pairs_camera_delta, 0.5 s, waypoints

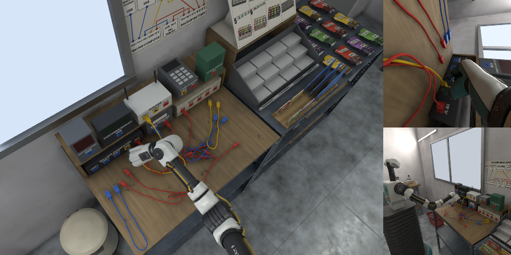R -244 116 1194, -49 -11 86, -76 55 -36, 4, tips 14 32 125, 16 57 126, 6 45 62, -10 43 56, -22 42 51. Base. Camera 1967, 5 -50 -86

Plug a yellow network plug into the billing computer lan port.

position x=-9 y=-7 z=+5 rotation rx=-2.4 ry=-1.5 rz=+0.8 grip=-4 thumb thumb_x=+2 thumb_y=+14 thumb_z=-4 index index_x=+2 index_y=-14 index_z=-5 middle middle_x=+0 middle_y=+0 middle_z=+0 ring ring_x=+0 ring_y=+0 ring_z=+0 little little_x=+0 little_y=+0 little_z=+0 | base forward=+0 left=+0 turn_left=+0.0
